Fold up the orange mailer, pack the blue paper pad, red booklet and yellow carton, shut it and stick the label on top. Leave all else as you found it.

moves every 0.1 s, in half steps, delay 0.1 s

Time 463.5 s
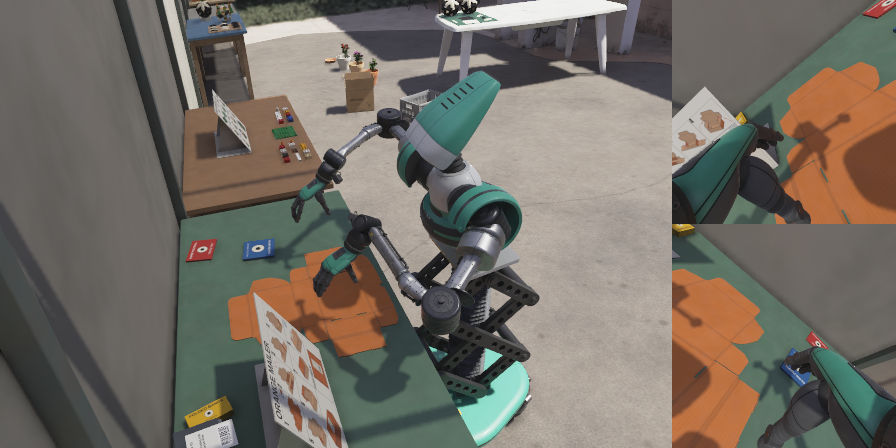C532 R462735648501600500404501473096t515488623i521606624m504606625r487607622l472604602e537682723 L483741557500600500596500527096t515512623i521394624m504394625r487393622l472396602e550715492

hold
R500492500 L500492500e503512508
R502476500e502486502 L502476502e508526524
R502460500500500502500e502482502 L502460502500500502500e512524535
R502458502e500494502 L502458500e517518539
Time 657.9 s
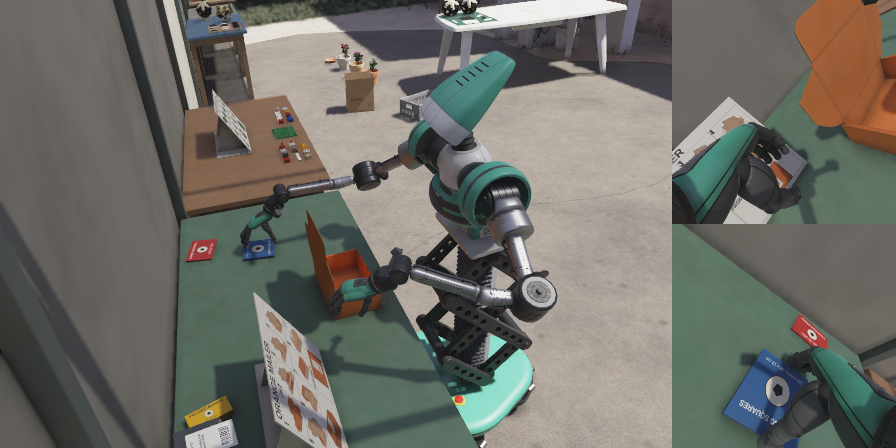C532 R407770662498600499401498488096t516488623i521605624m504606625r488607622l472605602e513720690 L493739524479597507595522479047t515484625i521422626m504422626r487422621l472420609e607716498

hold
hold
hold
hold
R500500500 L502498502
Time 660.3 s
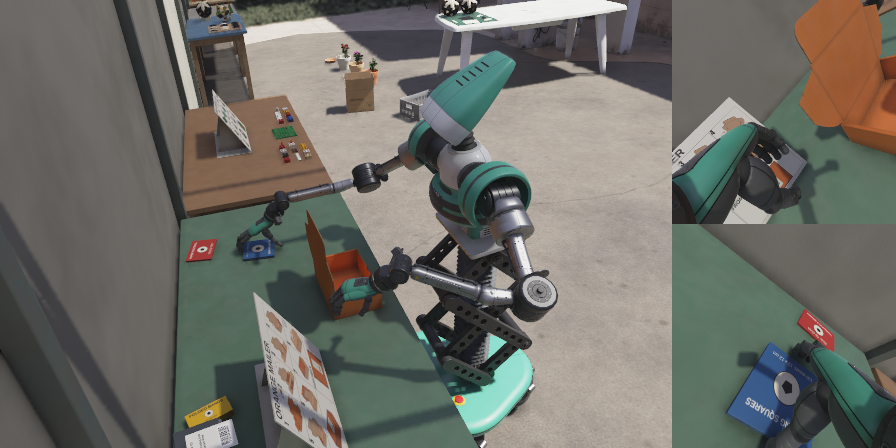C532 R406777663498600499401498488096t515468610i521626610m504627611r488628607l471620589e512720687 L493739524479597507595522479047t515484625i521422626m504422626r487422621l472420609e607715498

R500518500t500498499
R500512502
R502510502
hold
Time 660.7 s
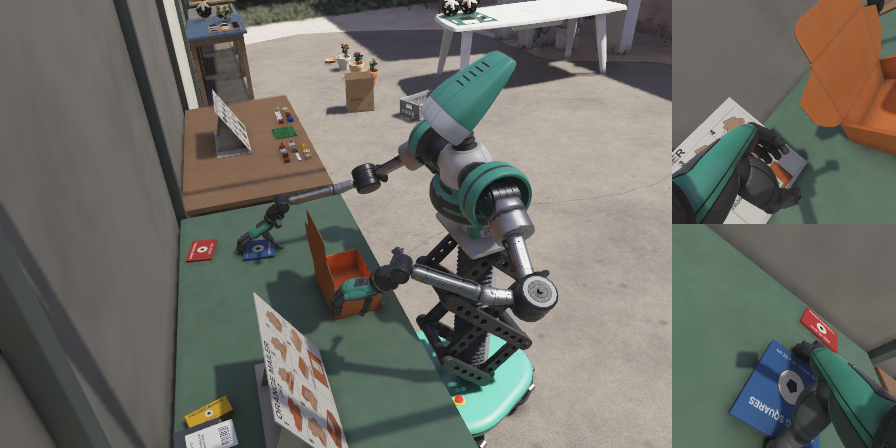C532 R405780662498600499401498488096t515466608i521627610m504628610r488628607l471620589e512720685 L494739524479597507595522479047t515484625i521422626m504422626r487422621l472420609e607715498

hold
R502496502t501506505i500492506m500495504r500494505l501494506
R502484502
R500484502i500492505m500495504r500494504l501494505
R500490500t500503502i500493505m500496504r500494504l500495504
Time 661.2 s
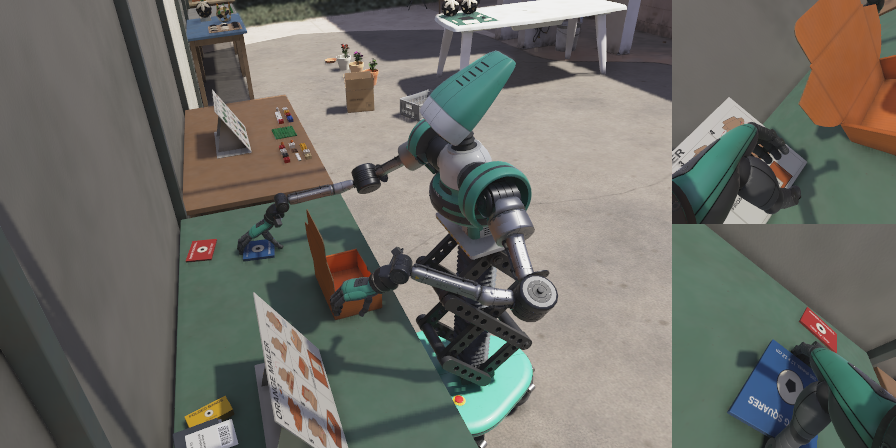C532 R406778662498600500401498488096t515469612i521622614m504624613r488624611l472616593e512721686 L493739524479597507595522479047t515484625i521422626m504422626r487422621l472420609e607716498

R502496500i500498501m500496504r500494504l500495504
Rt500502501m500495504l500495504
Rt500502502m500494504r500495503l500495504
R500498500t500504503m500494504r500495503l500496503
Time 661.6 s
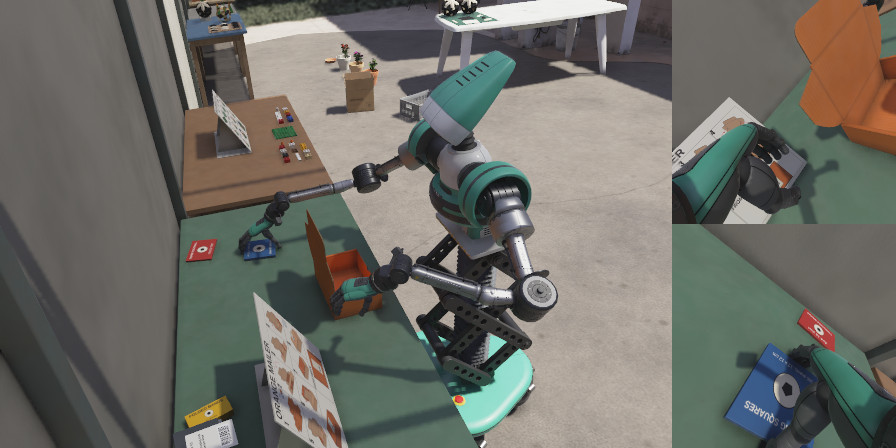C532 R406777663498600500401498488096t515473614i521618617m504619618r488617615l472610598e512721686 L494739524479597507595522479047t515484625i521422626m504422626r487422621l472420609e607715498

Rt500505503m500494503r500495503l500495504
Rt500505503m500494503r500496503l500495503
Rt500505503m500493503r500495503
Rt500505503m500494503r500495503
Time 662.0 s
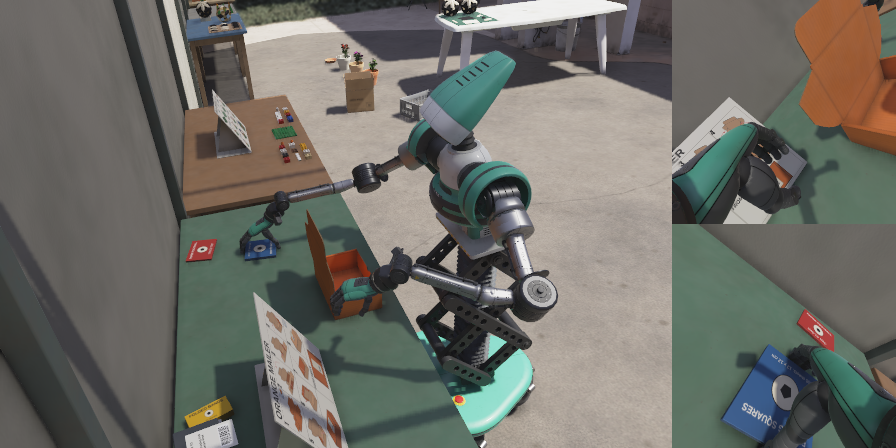C532 R406777663498600500401498488096t515478618i521618616m504614622r488612619l472604603e512721687 L494739524479597507595522479047t515484625i521422626m504422626r487422621l472420609e607715498

Rt500499499m500493503r500499500
hold
Rt499508503i500498501m500497500r500498500l500504497
Rt499514505i500495502m500495500
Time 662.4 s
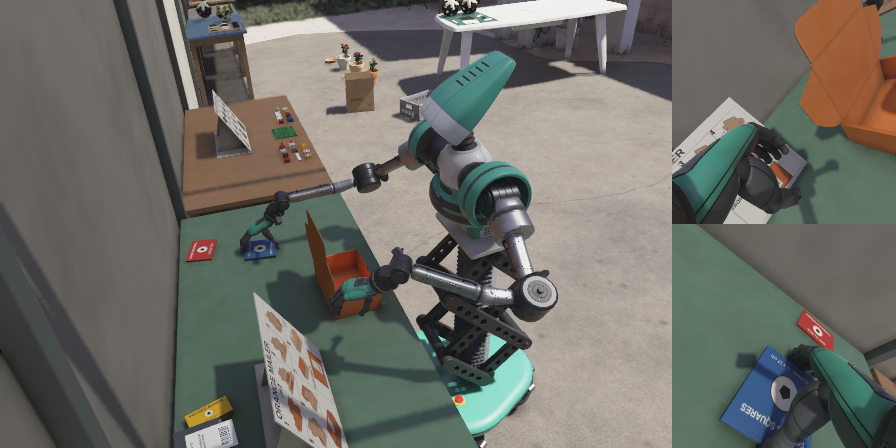C532 R405776662497600499401497488096t516478618i521618616m504612624r487611620l472602603e512721687 L494739524479597507595522479047t515484625i521422626m504422626r487422621l472420609e607715498

Rt501516505i500495502r500499500
R500502500t500507503i500500499m500500498r500503498l499506496
R500500500t501494498i500508495m500509493r500509494l499512491
Rt500486490i500512492m500512490r500512491l498515487
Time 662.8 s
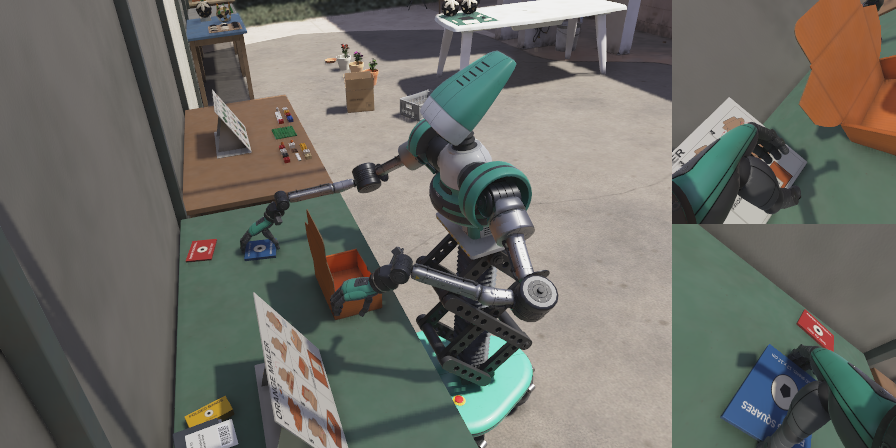C532 R406777663498600500401498488096t516482620i521615618m504613622r487613618l472607600e512720687 L494739524479597507595522479047t515484625i521422626m504422626r487422621l472420609e607715498

R498498500t500485489m500510492r500509493
R500496500t499491492m500508494r500508493
Rt499497496l500503496
hold
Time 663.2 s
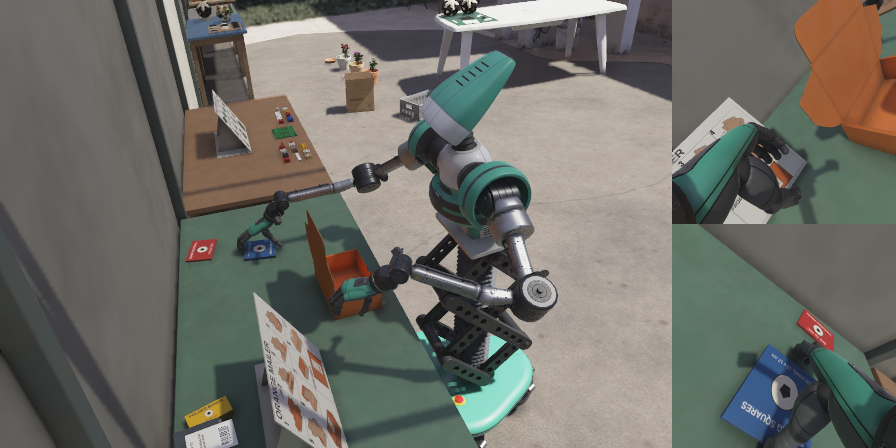C532 R406776662498600500401498488096t516467610i521626610m504625612r487624610l470620589e512720687 L493739525479597507595522479047t515484625i521422626m504422626r487422621l472420609e607715498

hold
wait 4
R500498502
hold
R500498500
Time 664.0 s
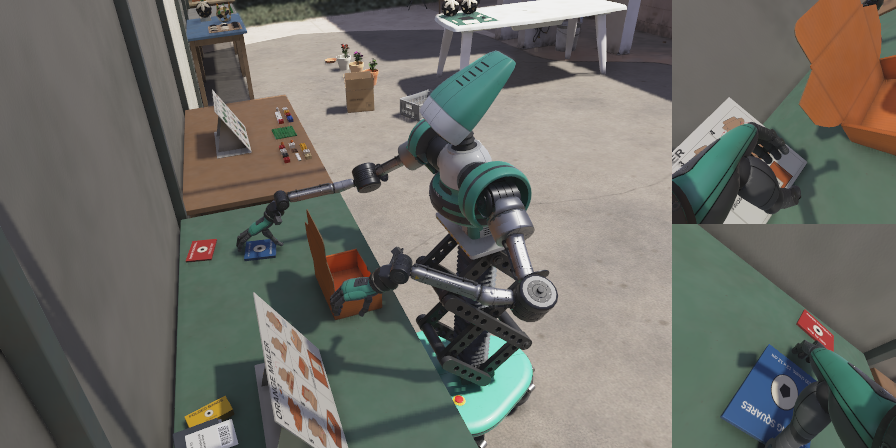C532 R406776663498600500401498488096t515466609i521627610m504627611r487627607l471620589e512720687 L494739524479597507595522479047t515484625i521422626m504422626r487422621l472420609e607715498

hold
hold
R506494500500504500500
R510492499500506500500
R508506501
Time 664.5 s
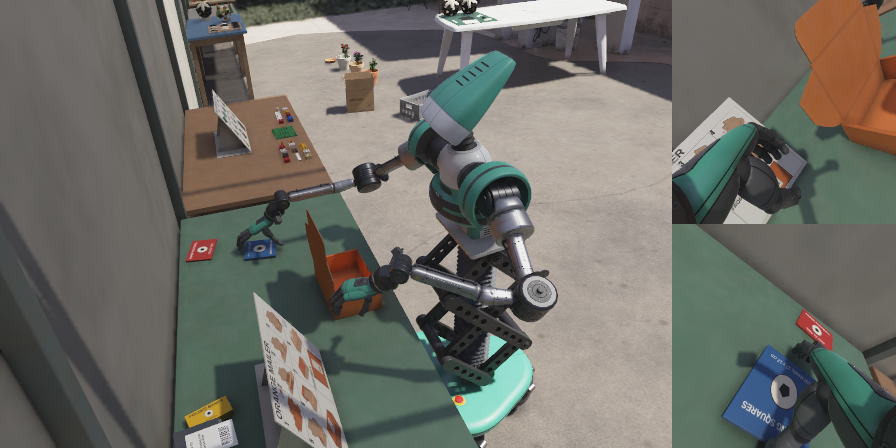C532 R406775662498600500401498490096t515466609i521627610m504627611r487627607l471620589e513721687 L493739524479597507595522479047t515484625i521422626m504422626r487422621l472420609e607715498

R504524502
R502528500
R500522500
R500512500
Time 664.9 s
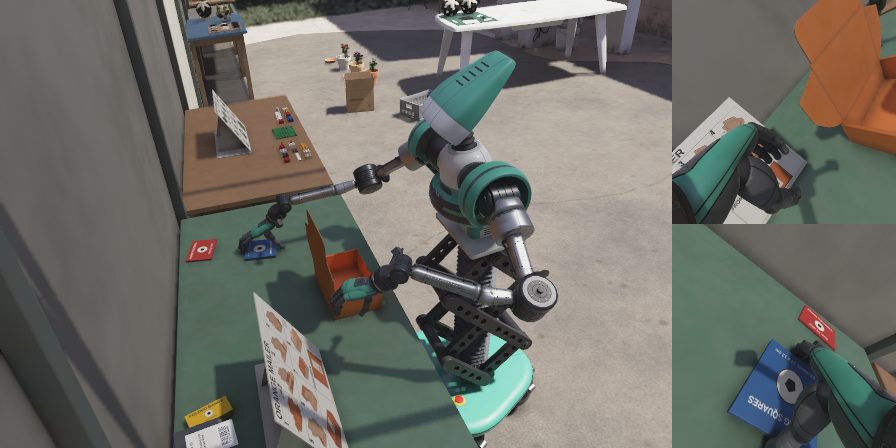C532 R407780663498600500400498490096t515466608i521627610m504627611r487627607l471620589e514722687 L493739524479597507595522479047t515484625i521422626m504422626r487422621l472420609e607715498

R502508500t500501501
hold
Rt500502502
R502504500t500503503i500497502m501497502r500498502l501496504
R502494500t500506505i500495504m500495504r500496504l501494506
R502482500
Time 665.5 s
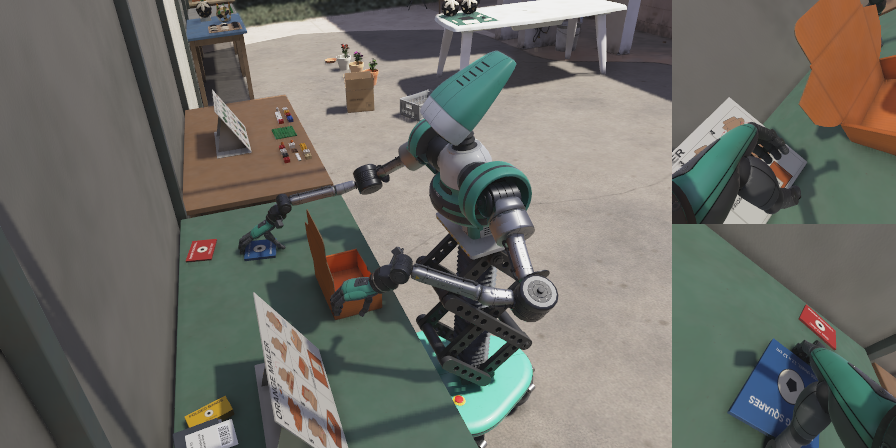C532 R407780662498600500400498490096t515465608i521626610m504628610r487627607l471620590e513722687 L494739524479597507595522479047t515484625i521422626m504422626r487422621l472420609e607715498

R500482500t500505504i500496504m500495504r500496504l500495505
Rt500503502i500496504m500496504r500495504l500495504
Rt500502501i500495504m500496504r500495504l500495504
Rt500502501i500495503m500495503r500494504l500496503
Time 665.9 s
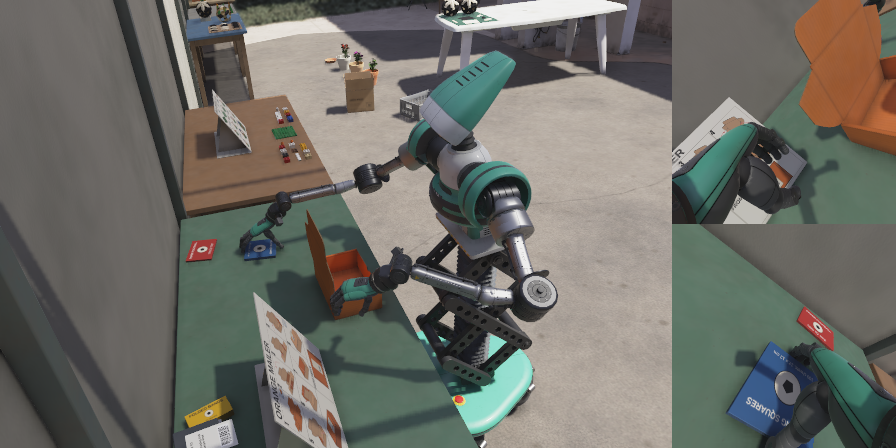C532 R407777662498600500400498490096t515472614i521621615m504622615r487622612l472612597e514722688 L494739525479597507595522479047t515484625i521422626m504422626r487422621l472420609e607715498

Rt500503502i501498501m500494504r500494504l500496503
Rt500504503i501500499m500494503r500494504l500493504
R500498500t500505503m500495503r500494503l500494504
Rt500505503i500501499m500495503r500494503
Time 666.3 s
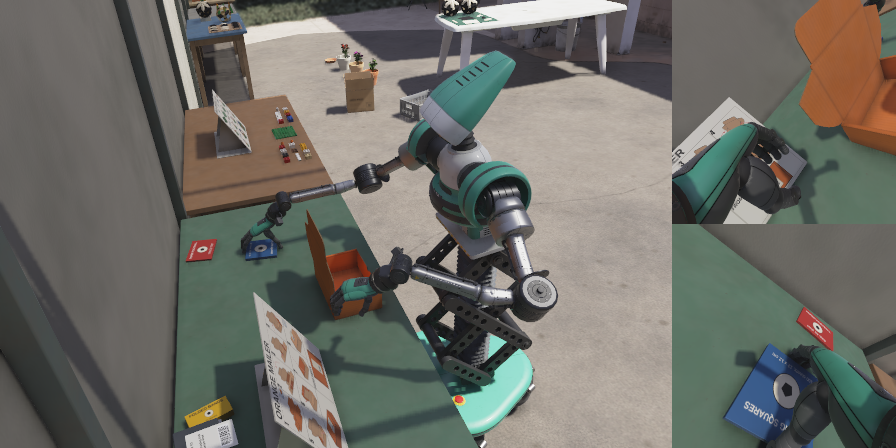C532 R407777662498600500400498490096t515475616i521618617m504615620r487615617l472606601e514722688 L494739524479597507595522479047t515484625i521422626m504422626r487422621l472420609e607715498

Rt500505503m500495503r500494503l500499501
R502500500t500503502i500501500m500495503r500501500l500499501
Rt500499500m500494503r500501499l500497502
Rt500499499m500496501
